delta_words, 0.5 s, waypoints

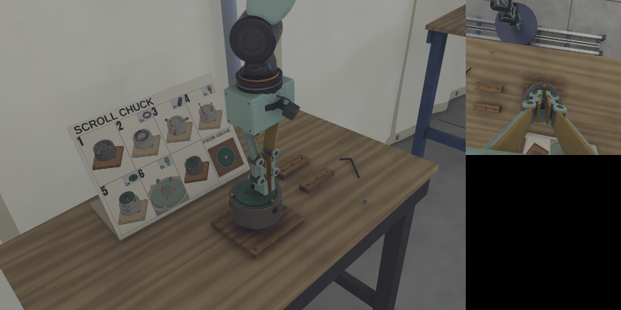R 23 587 759, 0 100 0, -75 0 -67, 8. Camera 1597, -5 56 83, 100 8 0

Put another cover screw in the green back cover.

R down 19 tipaway 0 close 8
